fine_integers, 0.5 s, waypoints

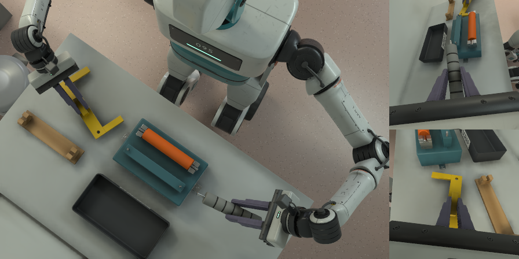R 410 -272 42, 30 57 -77, 89 -47 0, 15. L 473 259 154, 22 -67 -71, -97 -7 -24, 33. Base. Camera 498 146 1295, -15 -7 -99, -46 89 1
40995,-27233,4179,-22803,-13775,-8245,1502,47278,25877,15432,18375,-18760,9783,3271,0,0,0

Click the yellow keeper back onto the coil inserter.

40958,-24997,13179,-22752,-13840,-8383,70,47244,25871,15434,18348,-18878,9712,31,50,7,-4
